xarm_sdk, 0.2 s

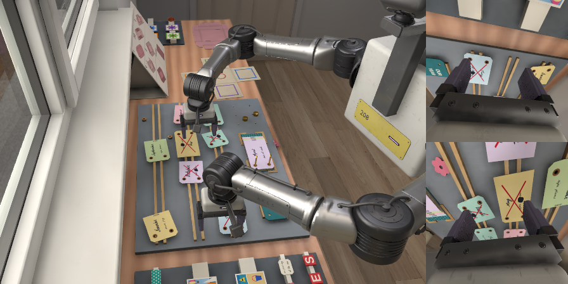R 522 -310 95, -1 0 -100, 97 -23 -1, 88. L 603 58 115, 0 0 -100, 96 -26 0, 88. Base. Camera 862 577 894, -30 -68 -66, -92 38 3
right.set_servo_cartesian([521.9, -310.3, 94.9, -179.4, 0.1, 76.9])
right.set_gripper_position(796)
left.set_servo_cartesian([603.5, 58.4, 115.0, 179.9, 0.1, 74.7])
left.set_gripper_position(798)
base.move(0.0, 0.0, 0.0)

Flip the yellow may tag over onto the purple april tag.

right.set_servo_cartesian([550.1, -329.1, 75.0, -179.8, 0.3, 77.0])
left.set_servo_cartesian([603.5, 58.6, 115.0, 179.9, 0.1, 74.7])
